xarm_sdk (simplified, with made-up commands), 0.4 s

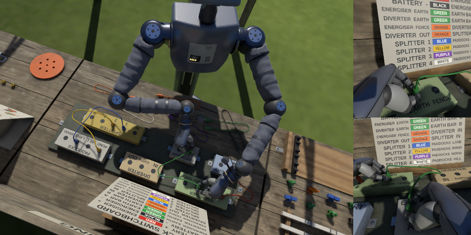R 519 -29 74, 43 48 -76, 76 -65 3, 2, tips 17 35 124, 17 61 126, 7 45 63, -10 43 56, -22 41 51. L 687 6 72, -14 -65 -75, -93 34 -12, 2, tips 19 -36 124, 16 -61 127, 7 -45 63, -11 -43 56, -22 -42 51. Base. Camera 812 -189 1081, -43 8 -90, 1 100 9
right.set_servo_cartesian([519.5, -28.5, 74.2, 178.0, -40.1, 51.0])
right.set_gripper_position(22)
right.move_thumb(16.7, 35.3, 124.0)
right.move_index(17.0, 60.5, 126.3)
right.move_middle(6.6, 44.9, 62.7)
right.move_ring(-9.8, 42.9, 56.2)
right.move_little(-21.7, 41.4, 50.9)
left.set_servo_cartesian([687.2, 6.1, 72.3, -170.8, -40.5, -115.8])
left.set_gripper_position(19)
left.move_thumb(19.5, -35.7, 123.6)
left.move_index(16.1, -61.0, 126.7)
left.move_middle(6.7, -44.8, 63.0)
left.move_ring(-10.6, -43.0, 56.3)
left.move_little(-21.9, -41.7, 51.0)
base.move(0.0, 0.0, 0.0)

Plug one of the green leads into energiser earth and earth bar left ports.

right.set_servo_cartesian([519.9, -27.9, 71.2, 178.3, -40.0, 50.8])
right.set_gripper_position(132)
right.move_thumb(15.7, 25.7, 123.8)
right.move_index(15.5, 69.5, 125.1)
right.move_middle(6.6, 43.4, 65.7)
right.move_ring(-9.8, 41.4, 59.2)
right.move_little(-21.2, 39.4, 52.9)
left.set_servo_cartesian([687.5, 5.6, 69.7, -171.1, -40.5, -115.7])
left.set_gripper_position(135)
left.move_thumb(16.8, -25.0, 124.0)
left.move_index(14.8, -69.7, 125.6)
left.move_middle(6.7, -44.8, 66.1)
left.move_ring(-10.6, -42.5, 59.3)
left.move_little(-21.9, -40.7, 53.0)
